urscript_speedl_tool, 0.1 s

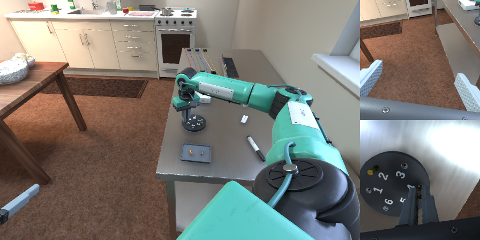R 29 539 660, 0 100 1, -90 1 -43, 7. L -377 353 218, 11 38 92, 93 29 -23, 110. Camera 586, 0 64 77, 100 0 0

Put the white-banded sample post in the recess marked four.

speedl(in_tool([0.004, 0.002, 0.011, 0.00, 0.00, 0.00]), a=5) # right
rq_move(245) # right
speedl(in_tool([0.000, 0.000, 0.000, 0.00, 0.00, 0.00]), a=5) # left
rq_move(0) # left
